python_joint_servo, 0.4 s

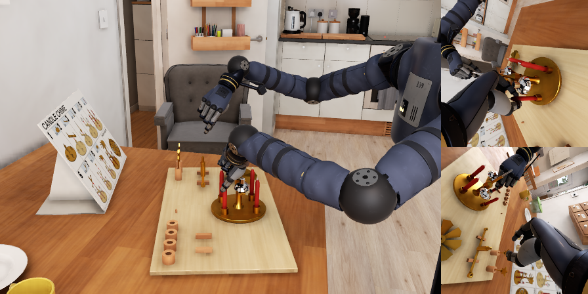R joints 53 46 -39 89 82 -67 -59, 633 -237 188, 43 -3 -90, 21 98 7, 15, tips 15 25 124, 16 67 125, 6 43 74, -10 40 66, -21 39 60. L joints 64 30 -71 88 90 -51 -72, 577 2 106, 44 -19 -88, 32 95 -4, 2, tips 15 -34 125, 16 -57 126, 7 -45 63, -10 -43 55, -22 -42 51. Torso joints 643. Base. Camera 582 1019 592, 1 -94 -35, -100 -1 1
right.servo_j([0.933, 0.801, -0.677, 1.552, 1.429, -1.167, -1.037])
right.gripper.move(0.015)
right.move_thumb(0.015, 0.025, 0.124)
right.move_index(0.016, 0.067, 0.125)
right.move_middle(0.006, 0.043, 0.074)
right.move_ring(-0.010, 0.040, 0.066)
right.move_little(-0.021, 0.039, 0.060)
left.servo_j([1.111, 0.516, -1.240, 1.529, 1.567, -0.896, -1.259])
left.gripper.move(0.002)
left.move_thumb(0.015, -0.034, 0.125)
left.move_index(0.016, -0.057, 0.126)
left.move_middle(0.007, -0.045, 0.063)
left.move_ring(-0.010, -0.043, 0.055)
left.move_little(-0.022, -0.042, 0.051)
torso.move(0.643)
base.move(0.000, 0.000, 0.000)

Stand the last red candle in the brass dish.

right.servo_j([0.899, 0.797, -0.720, 1.656, 1.109, -1.082, -0.621])
right.move_thumb(0.015, 0.026, 0.124)
right.move_index(0.015, 0.069, 0.126)
right.move_middle(0.006, 0.044, 0.074)
left.servo_j([1.118, 0.518, -1.238, 1.535, 1.567, -0.903, -1.251])
left.gripper.move(0.010)
left.move_thumb(0.015, -0.028, 0.125)
left.move_index(0.015, -0.064, 0.126)
left.move_middle(0.007, -0.044, 0.065)
left.move_ring(-0.010, -0.042, 0.057)
left.move_little(-0.021, -0.041, 0.051)
